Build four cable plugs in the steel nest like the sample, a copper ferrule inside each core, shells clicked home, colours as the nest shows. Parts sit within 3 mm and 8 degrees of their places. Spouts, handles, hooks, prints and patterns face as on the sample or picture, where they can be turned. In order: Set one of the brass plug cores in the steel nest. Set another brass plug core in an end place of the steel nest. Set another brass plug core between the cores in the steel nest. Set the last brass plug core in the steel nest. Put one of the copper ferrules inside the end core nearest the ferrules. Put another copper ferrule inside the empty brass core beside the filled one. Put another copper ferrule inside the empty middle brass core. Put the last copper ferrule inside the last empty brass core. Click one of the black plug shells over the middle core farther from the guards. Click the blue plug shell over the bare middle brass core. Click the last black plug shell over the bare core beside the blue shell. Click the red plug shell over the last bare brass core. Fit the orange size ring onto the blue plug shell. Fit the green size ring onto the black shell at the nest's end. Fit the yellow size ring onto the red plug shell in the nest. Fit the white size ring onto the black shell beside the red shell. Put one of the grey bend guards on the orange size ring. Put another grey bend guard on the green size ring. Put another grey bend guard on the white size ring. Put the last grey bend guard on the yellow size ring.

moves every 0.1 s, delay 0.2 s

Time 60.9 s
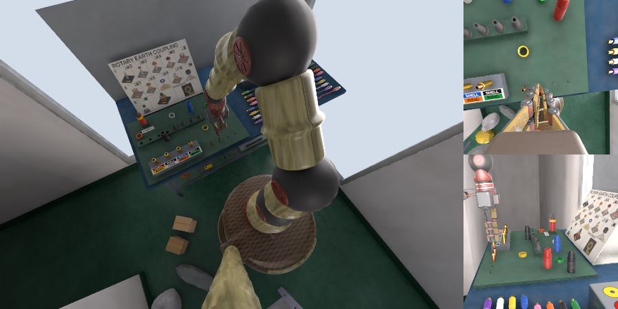C565 R482689371498600506591499541006e515539310

R459487482504483504500
R458488482503482504500
R456489481503482504500
R454489480503484505500
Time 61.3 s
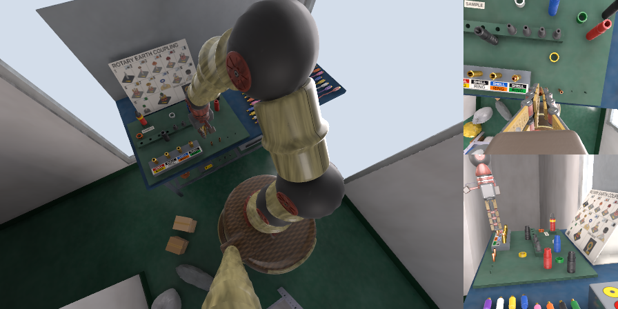C565 R464683364493599511578499562006e512536302

R453490479502487504500
R457493481501492503500
R463497484500496502500
R473503488
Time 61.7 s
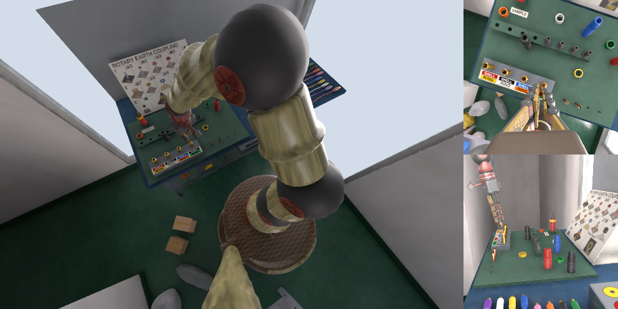C565 R445679356486598513564499577006e509536297

R483507492
R493509496
R499508498
R501506499
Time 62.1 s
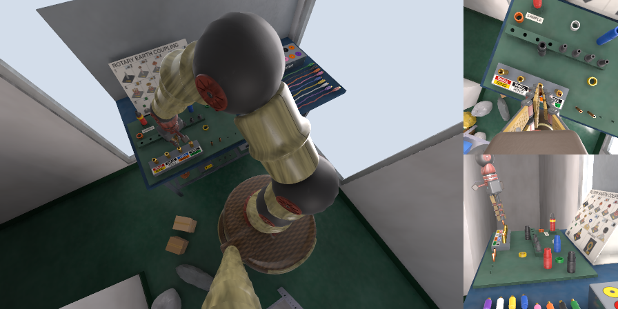C565 R435682352485598512562500578006e503537297

R502504500
hold
hold
hold
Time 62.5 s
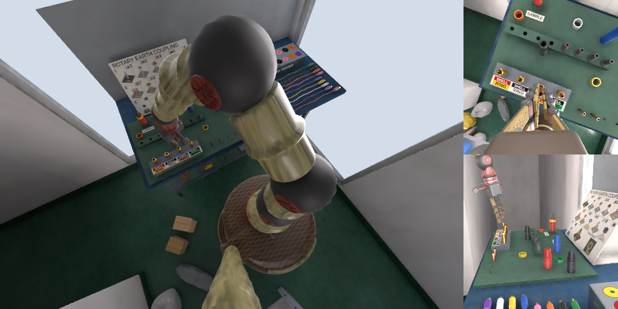C565 R434684352484598512562500578006e501539299

R501498499
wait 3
R501505500
R501511500500500499500
R501512500
R500507500
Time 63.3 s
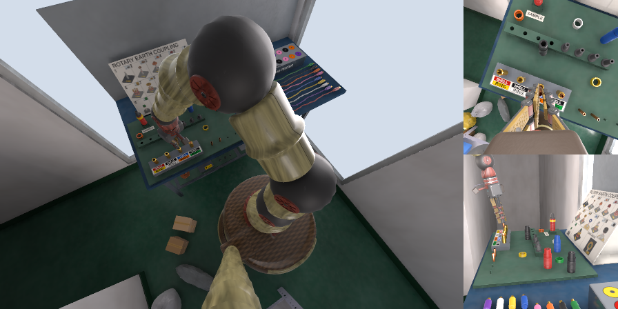C565 R434685352484598512562500578006e500539299

R501503499
R502501499
R503500499499500499500
R502500499498500497500
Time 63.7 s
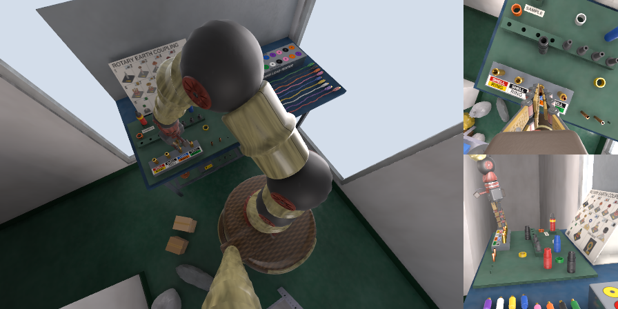C565 R434690351485598512562500578006e498541301

R499499501495500493500
R497499503493500490500
R497501503492500490500
R498501502494500493500
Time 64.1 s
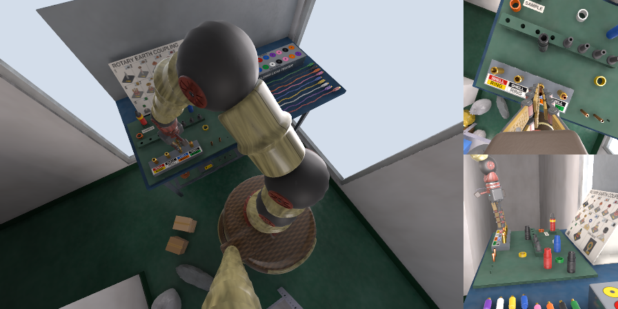C565 R434690352490599509562499578006e495542303

R500500501497500497500
hold
hold
hold
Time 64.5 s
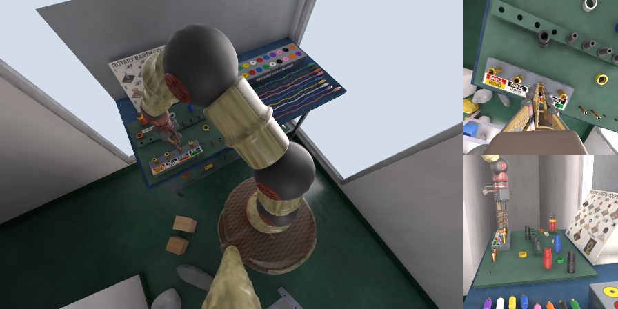C565 R433691352501600500562499578006e490546307

R501502500
R501507500
R501509500
R501507499
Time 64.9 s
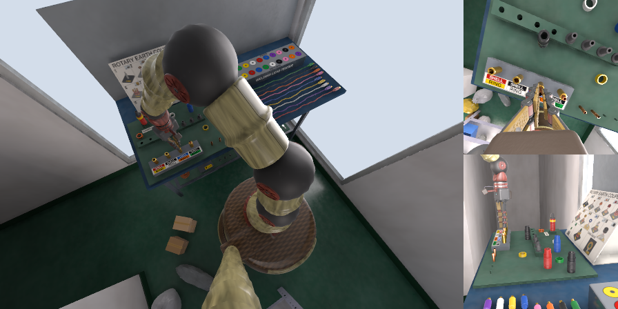C565 R433692353501600500562499578006e489546308

R501505499
R502503499
hold
hold
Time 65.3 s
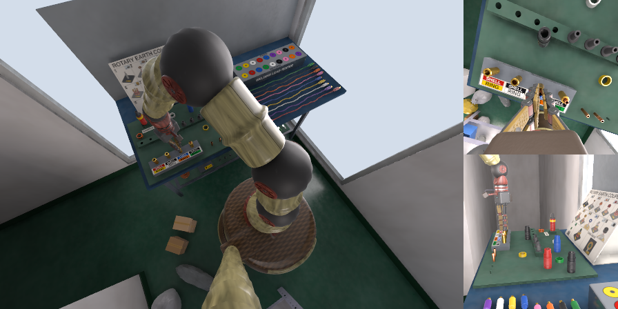C565 R433695352501600500562499578006e488548309

hold
R501498500500500500512
hold
hold
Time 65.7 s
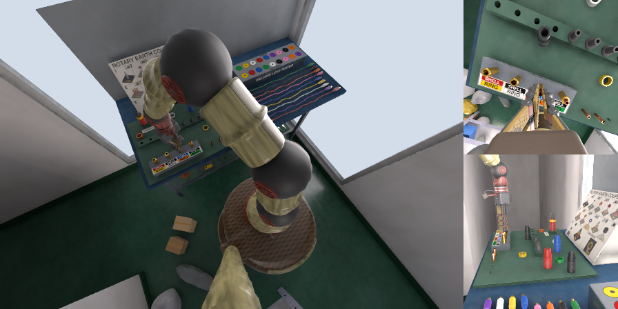C565 R433696352501600500562499578006e488548309

hold
hold
hold
hold
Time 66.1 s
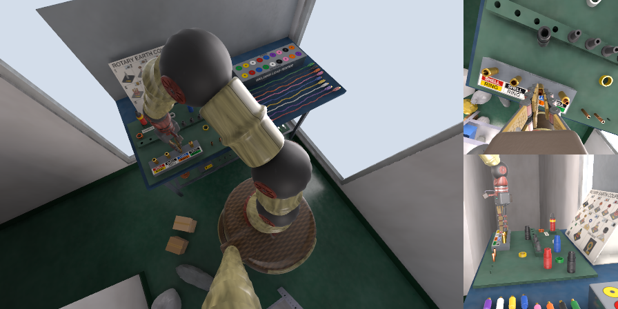C565 R433696353501600500562499578013e488548309

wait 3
R501492499500500500505
R502486499
R507481501500502500500
R515480504500504500500
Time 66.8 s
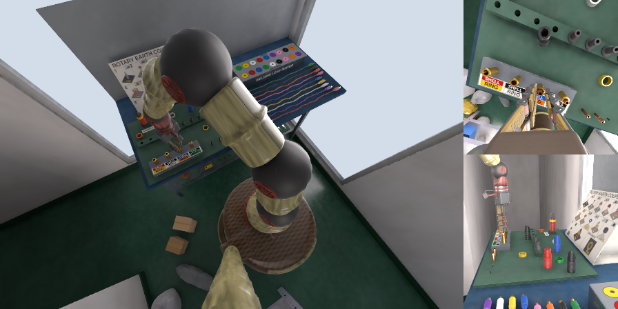C565 R433695352501600500562499578018e488548308

R527483509500508500500
R540489514500512500500
R548497517500516500500
R550501518500517500500
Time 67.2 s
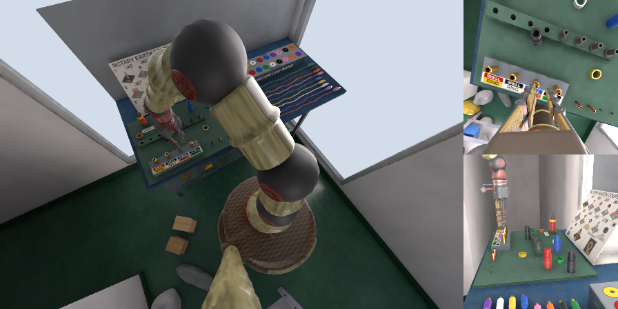C565 R438688355501600500567499575023e494543307

R550505517500518500500
R549508516501518500500
R550511516501517500500
R549513517501515500500
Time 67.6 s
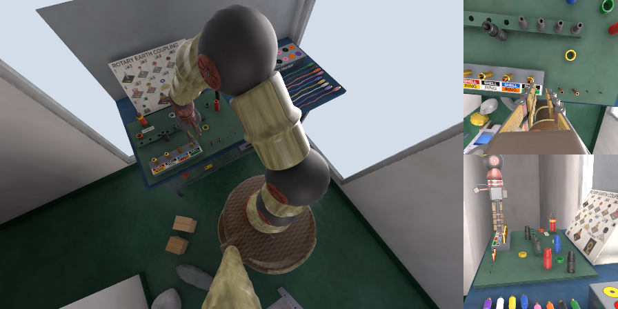C565 R458688362500600499582500557023e504541308

R544516515500510499500
R537519512500505499500
R525520508
R514519504501501499500
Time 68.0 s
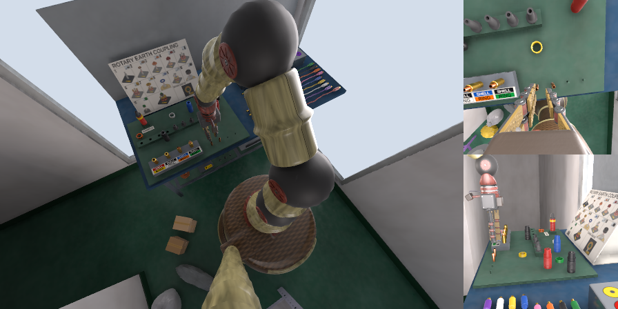C565 R477694368499600500592501538023e510542313

R506516501
R502512500
R501507500
R501504499
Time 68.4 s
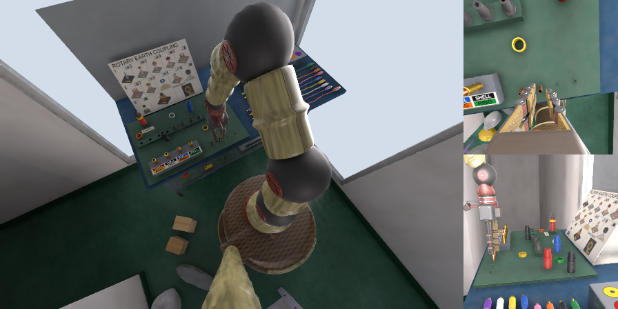C565 R484703370500600500593500536023e510546319

hold
hold
hold
hold
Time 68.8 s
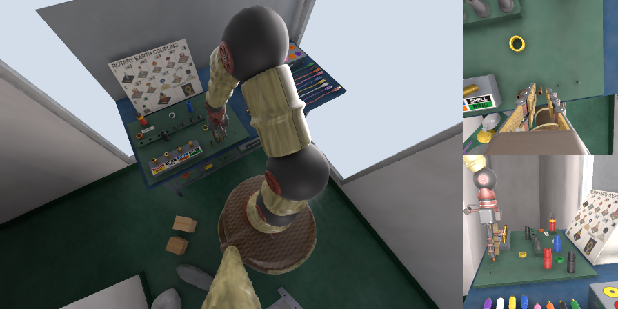C565 R484705370500600500593500536023e510547320

hold
hold
R501499500500500500477
hold
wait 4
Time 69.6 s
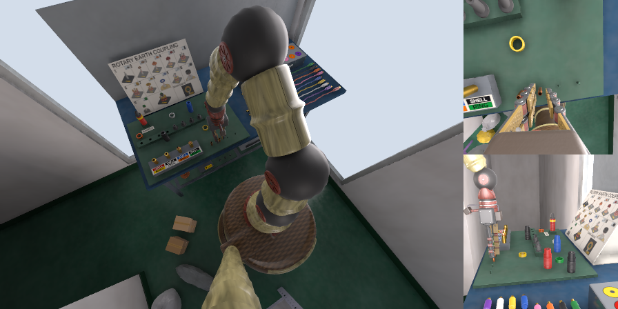C565 R484705371500600500593500536023e510547320

hold
hold
hold
hold
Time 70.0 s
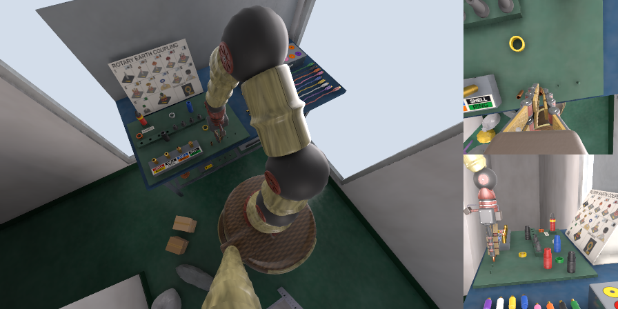C565 R484705370500600500593500536007e510547320

hold
hold
hold
hold
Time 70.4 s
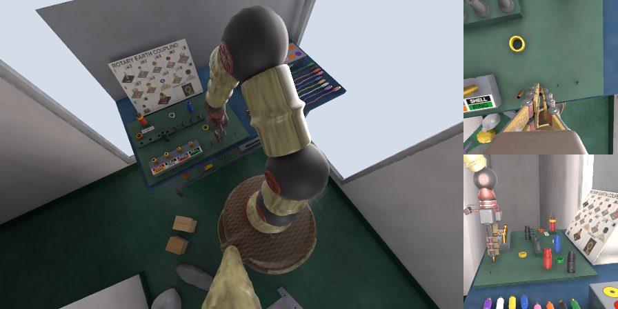C565 R484705370500600500593500536006e510547320

R501495500
R501491500
R501486499
R500482498
R495475497501497501500
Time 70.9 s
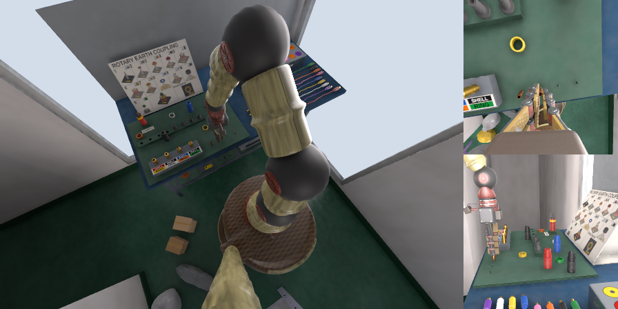C565 R484704371500600500593500536005e510546319

R488469495501494501500
R476468489502490501500
R464471483503487502500
R457476481504484503500
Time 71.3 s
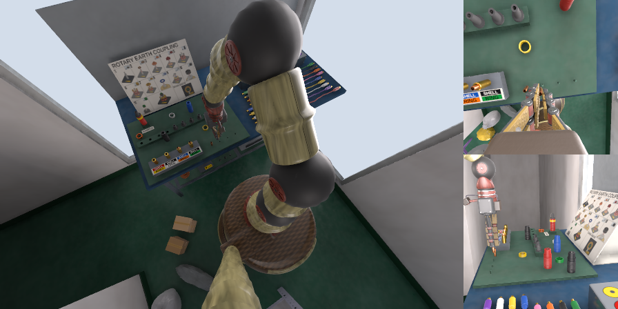C565 R482694370499600502592500540005e512541312

R454480480504483504500
R454486480504482504500
R454488480504482505500
R453489479503482505500
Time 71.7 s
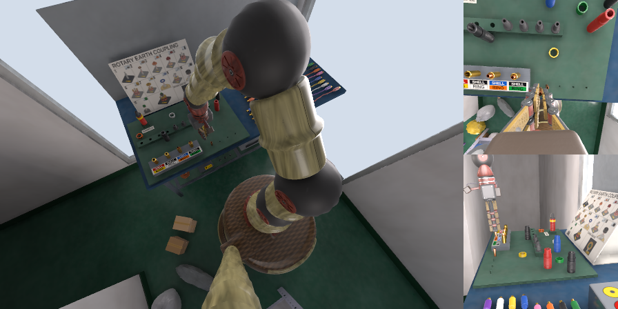C565 R465684363496600507581499559005e511537303

R452490478503483505500
R451492478502485505500
R451493479502487504500
R455495481501492503500
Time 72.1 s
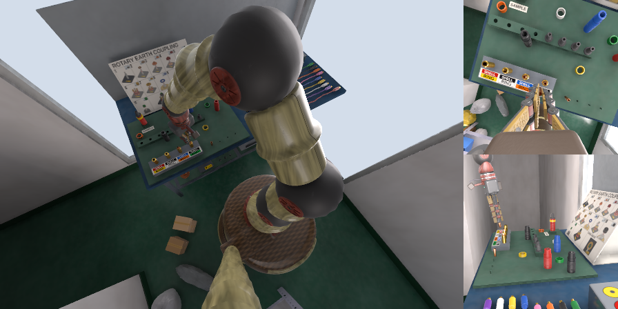C565 R445680354489599511564499577005e507536297

R461499482500496502500
R472504486
R482508491
R492510496
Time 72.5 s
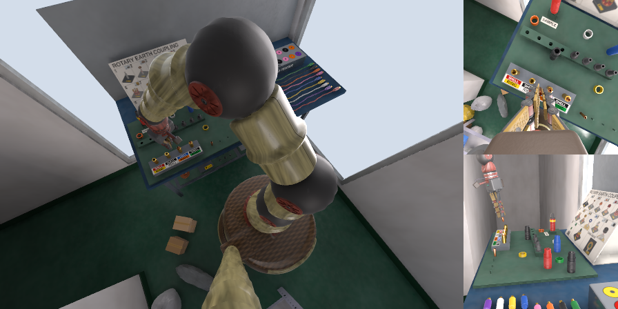C565 R426679346484598511553499585005e500538296

R498509499
R501506500
R502503500
hold
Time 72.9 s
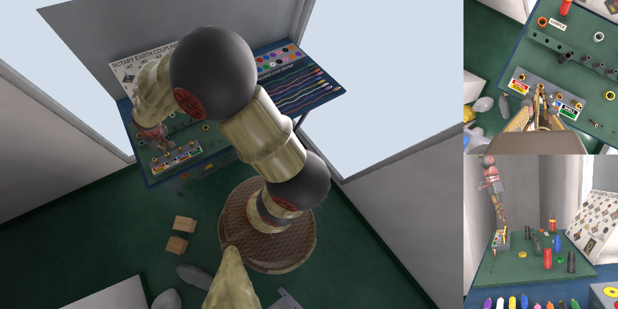C565 R420683344484598511553500585005e495540297

hold
hold
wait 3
R501505500501500501500
R501511500
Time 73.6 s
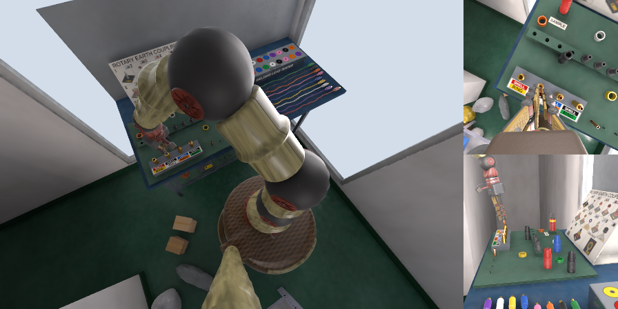C565 R420684344483598511553500585005e494541297

R501512499
R501507499
R502503499
R502501499
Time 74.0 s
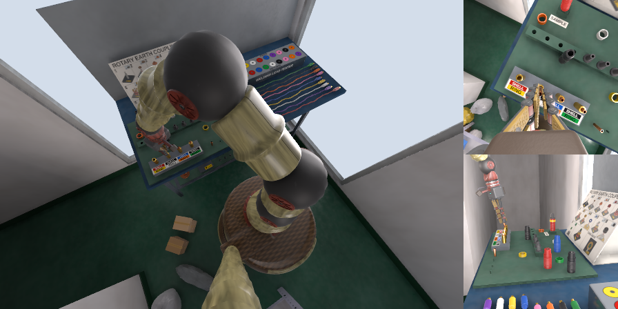C565 R420689344483598511553500585005e493543298

R502500500500500499500
R502500500498500497500
R499499501495500493500
R497499502494500490500
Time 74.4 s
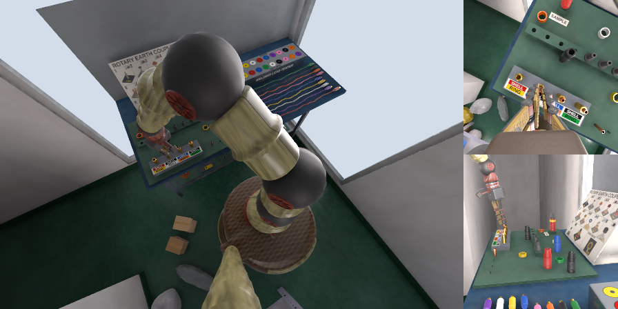C565 R420690344484598511553499585005e491543299

R496500502494500490500
R498501502495500492500
hold
R502498500499500499500
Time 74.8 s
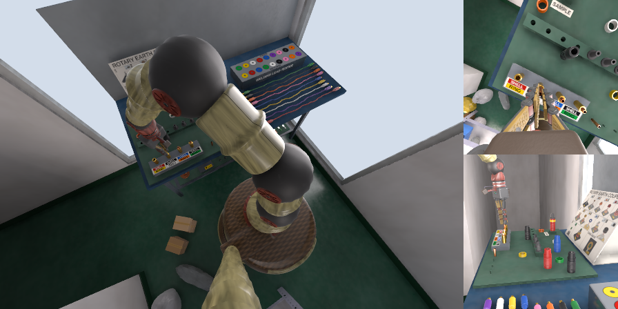C565 R419691345497600503553499585005e486546302

R502497499
hold
hold
R501503500
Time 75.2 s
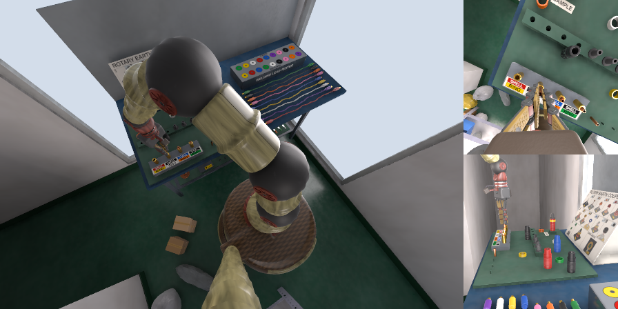C565 R419691345499600501553500585005e484548304

R501507500
R501509499
R501507499
R501504499
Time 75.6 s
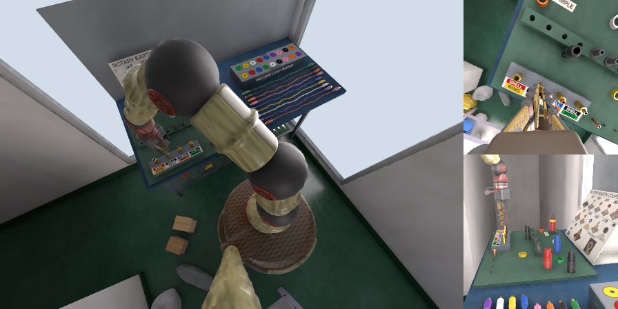C565 R419693345499600501553500585005e483549305

R502502500
hold
hold
hold
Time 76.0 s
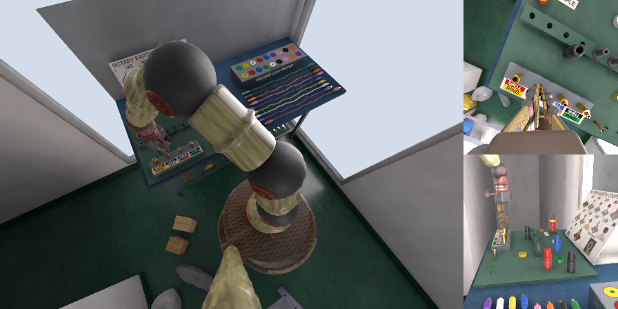C565 R419696345499600501553500585005e482550305

R501498499500500500512
hold
hold
hold
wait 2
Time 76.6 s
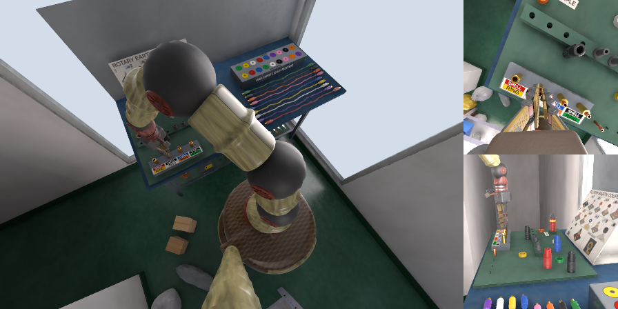C565 R419696345499600501553500585005e482550305

hold
hold
hold
hold
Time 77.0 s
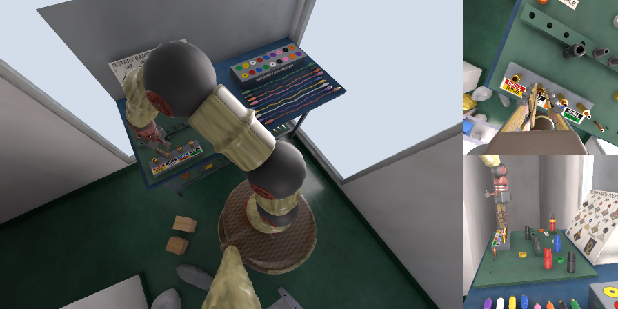C565 R419696345499600501553500585018e482550305

R501493500500500500505
R502486500
R508482502501501500500
R516483504500503500500
R527486509500505500500
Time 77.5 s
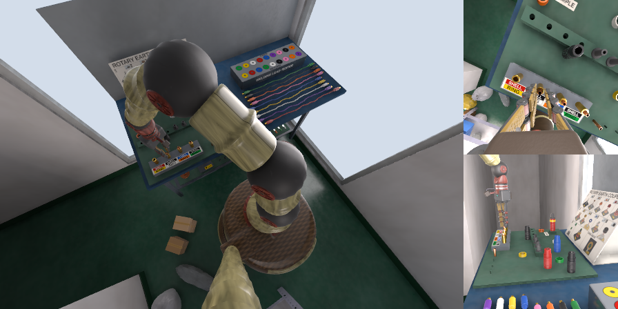C565 R419693345499600501553500585018e483549305

R536489513500508500500
R544492516500510500500
R547494517499512500500
R548496517499513499500
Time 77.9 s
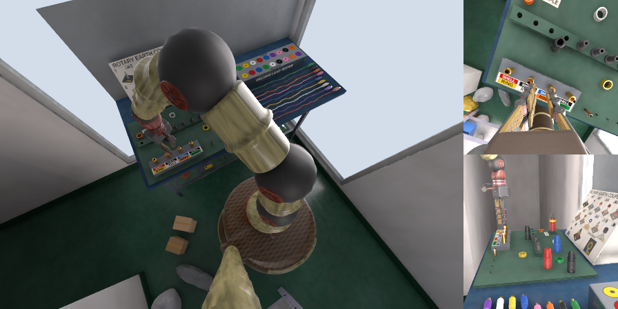C565 R429688349499600501559499581023e491544304

R548497517500513499500
R548500517500512499500
R548504516500512499500
R547510516500511499500
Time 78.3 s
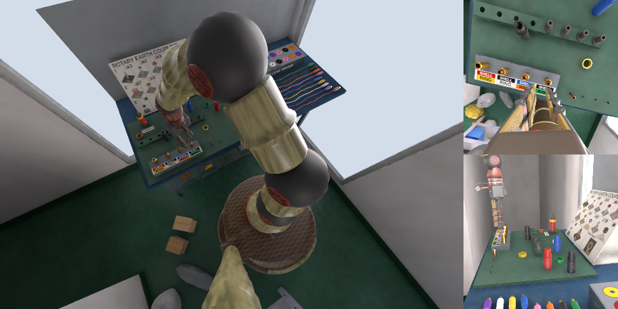C565 R448686356499600500573501569023e501541305

R544516515500509499500
R534522512500505499500
R524526508
R513525504
